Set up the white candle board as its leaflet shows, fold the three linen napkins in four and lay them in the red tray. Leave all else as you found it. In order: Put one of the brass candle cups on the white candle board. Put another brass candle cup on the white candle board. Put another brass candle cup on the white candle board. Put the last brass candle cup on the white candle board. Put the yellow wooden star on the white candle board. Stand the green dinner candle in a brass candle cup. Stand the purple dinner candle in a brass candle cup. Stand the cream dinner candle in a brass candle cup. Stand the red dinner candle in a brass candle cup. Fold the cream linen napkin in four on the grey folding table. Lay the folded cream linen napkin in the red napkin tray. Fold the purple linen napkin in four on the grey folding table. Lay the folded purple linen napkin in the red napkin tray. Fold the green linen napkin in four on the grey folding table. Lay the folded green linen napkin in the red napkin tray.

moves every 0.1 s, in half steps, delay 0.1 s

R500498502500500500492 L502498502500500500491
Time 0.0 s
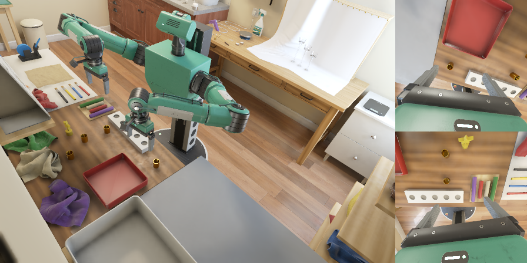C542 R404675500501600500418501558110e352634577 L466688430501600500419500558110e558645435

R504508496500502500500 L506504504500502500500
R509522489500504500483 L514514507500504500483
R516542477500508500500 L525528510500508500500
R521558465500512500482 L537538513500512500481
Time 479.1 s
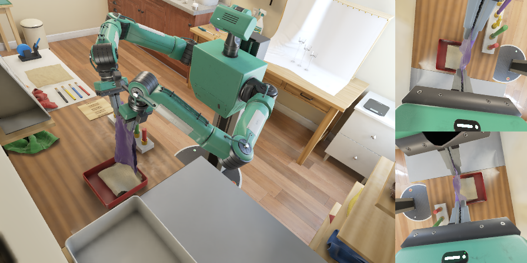C542 R444654431521592468428492431002e421613541 L460656417476596514571508570002e554646391

R502498502
hold
R504498504502502500500 L504498502500502500500
R508500507502506500500 L504498502500506500500
R511500511500510500500 L506500502500510500500
R513500513500514500500 L506500504500512500500
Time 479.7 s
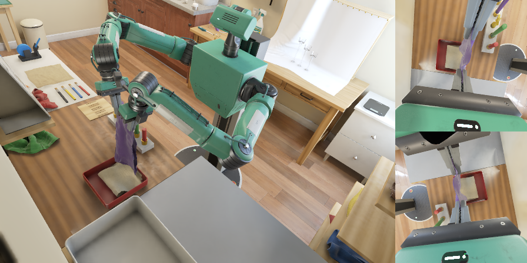C542 R445654432520593468426493433002e421612542 L460656417476596514573508567002e554646391

R515500513500514500500 L506500504500514500500
R515502513500514500500 L506502504500514500500
R513502513500516500500 L506502504500514500500e500494500
R513502511500516500500e504486506 L506502502500514500500e504484498
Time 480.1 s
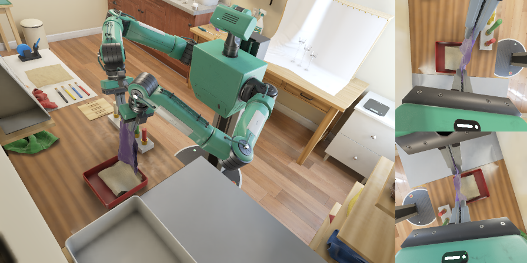C542 R448655434516592466419493442002e421610545 L461657418478596517580508559002e554647390

R513506509500512498500 L506500502500514500500
R508512507502510498500 L504504502500512500500e500492500
R498520498 L500516500
R493522491500500502500 L496522494
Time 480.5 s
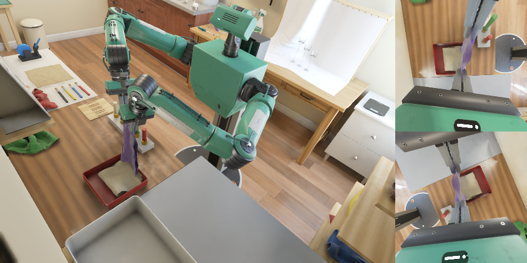C542 R450657436514593465414494449002e421608546 L462658418480596519585508552002e555644390

R487518487498496502500 L491522489498498500500
R483512483498494502500 L487516485498496502500
R479508482498494504500 L485512485498494504500
R479508480498494504500 L483510483498494504500
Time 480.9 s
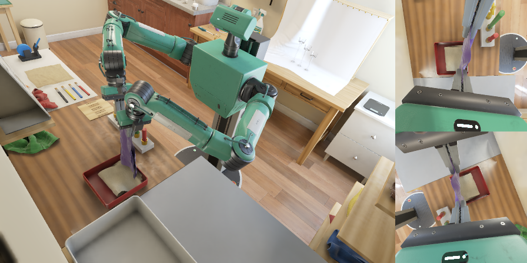C542 R446661432514592465416492446002e421611544 L459663415479596518584509553002e555646390

R481508481498494504500 L483510483498494502500
R481508483498494504500e503506480 L483510483498492502500
R481508483498494502500 L481510483498492504500
R481508481498496502500 L483510483498494504500
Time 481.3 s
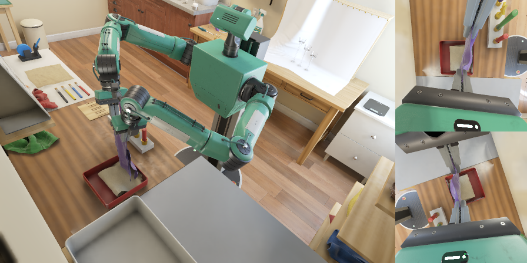C542 R441663428513592464419489443002e421614541 L455665411476596515581511558002e554647390

R481512483498496504500 L483512483498494502500
R481510483498494504500 L483514481498494502500
R481510483498494502500 L483514483498494504500
R481512483498494502500 L485514483498494504500
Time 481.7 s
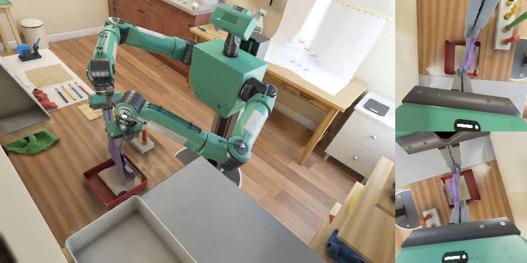C542 R437666423513592463422487439002e421616537 L451669407474596513578513561002e552648391

R483514483498496502500 L487514485498496502500
R483514485498496502500 L485516487496496502500
R483514485498496502500 L485518487496494502500
R483516485498496502500e505512480 L487518487498494502500
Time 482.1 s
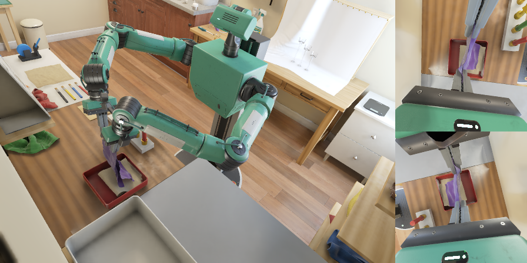C542 R432670419513592463424485437002e421620534 L447672403472595510575516564002e551650392

R485518485498496504500 L487516485498494502500
R485516483498496504500 L487518485498496502500
R483516485498496502500 L487518487498496502500
R483516485498496502500 L487520487498496502500
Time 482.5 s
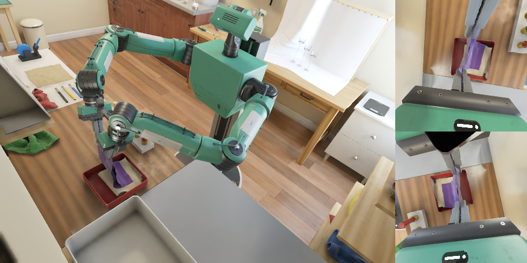C542 R429674415513592462426483434002e422622531 L443677400470595508573517566002e549651393

R485518485498496502500 L487518487498496502500
R487518487498496502500 L489520487498496502500
R487518487498498502500 L489520487498498504500
R487520487498498502500 L489520487498498504500
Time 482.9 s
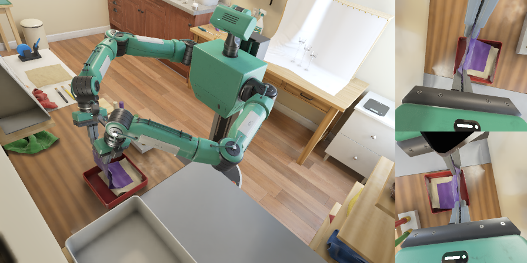C542 R425678412513591461428482433002e423626527 L440681397469595506571519568002e548653394

R485520487498498504500 L489520487
R485520487498498504500 L489520489498498502500
R487522489498498502500 L489520489
R489522489 L489520489
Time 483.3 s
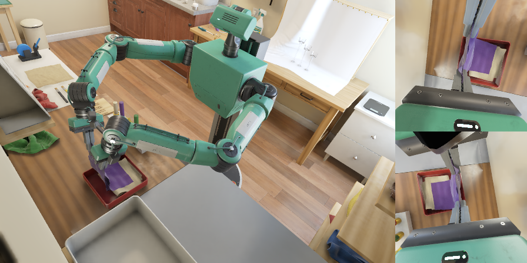C542 R421684409512591460430480432002e424630524 L437686393467594505570521569002e547656395

R489520489e510514479 L491522491
R489522489 L493522491
R493520491 L493518491
R494516494 L494514494
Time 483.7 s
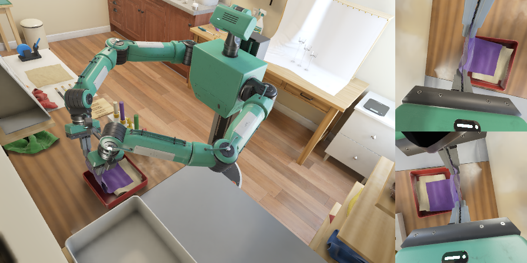C542 R419689406512591460430480432002e425633521 L435692391467594505570521569002e545657396

R494508496 L496510498
R498504500 L498504498
L500500500
hold
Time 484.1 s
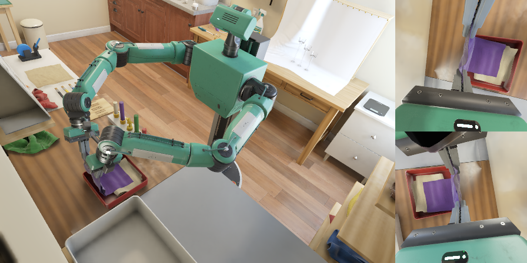C542 R418692405512591460430479432002e425636519 L433694390467594505570521569002e543658397

R500498502
hold
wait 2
R506502504 L506502504
R508508507 L508508507
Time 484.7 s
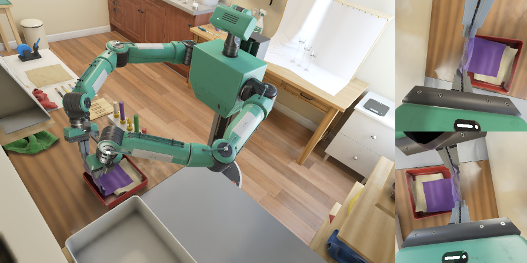C542 R417692405512591460430479432002e425636519 L433694390467594505570521569002e543658397

R509514509 L509516509
R511518511 L511520511
R513522515 L513522513
R515520517498498502500 L515520513498498502500
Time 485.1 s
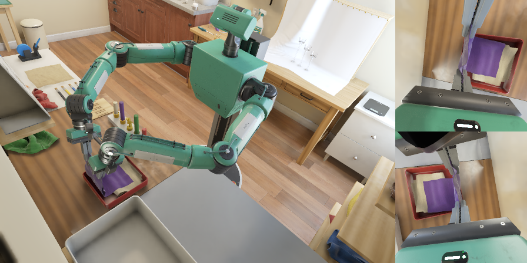C542 R419695406512591460430479432002e424637521 L435697392467594505570521569002e545661396

R517518517 L517518515
R519518517498500502500e493504512 L517518517498500502500
R517520517e495498512 L517520515498500502500
R517518517498500502500e495502512 L517520515498500502500
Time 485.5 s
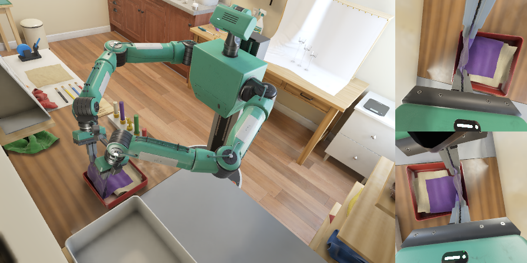C542 R422700409511590459431477432002e422638525 L438702395466594503569523569002e550664395

R519518517498500502500e493512512 L517520517498500502500
R517516517498500502500e493512512 L517516515498500502500
R515518517498500502500e495506508 L517516517498500502500
R517520517498500502500 L517520517498500502500
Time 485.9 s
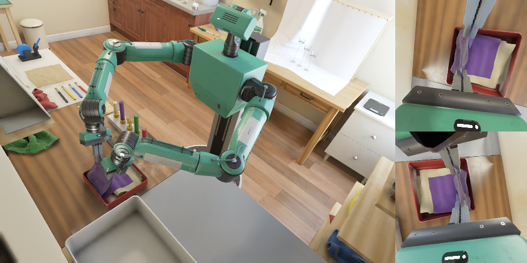C542 R426704413510590457431475432002e420638529 L441706398464593502569525568002e554668393

R517518515 L517520515498500502500
R517518515498500502500 L515520515498500502500
R517520517 L515520515498500502500
R517522517500498502500 L517520515
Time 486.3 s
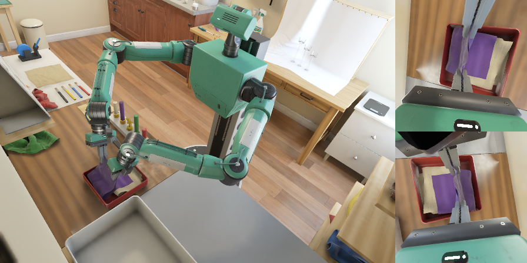C542 R430710416508589456431473433002e419639532 L445712402463593500568527568002e559672392

R515522515 L515522513
R513520513 L513522513
R511518513 L511520513
R509516511 L511516511
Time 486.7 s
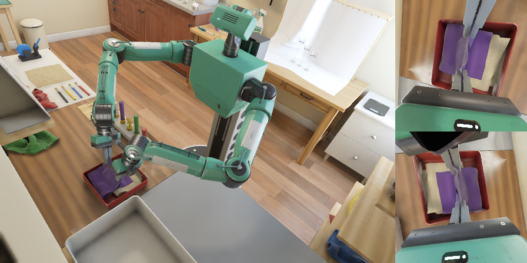C542 R432714419508589456432473432002e418640533 L448717404462593500568528568002e561674392

R509512509 L510510507
R508506507 L506506504
L504502504
L502500502
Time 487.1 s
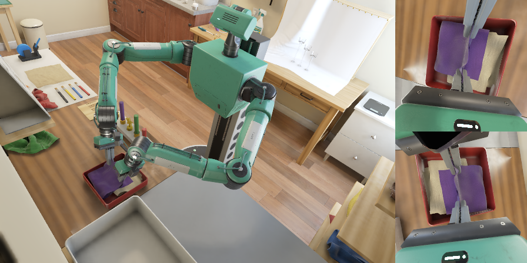C542 R434717420508589456432473432002e418641534 L449719405462593500568528568002e562676392

hold
hold
R502502502 L502502502
R500506502498500502500 L502504502498500502500
R500508500 L500508500
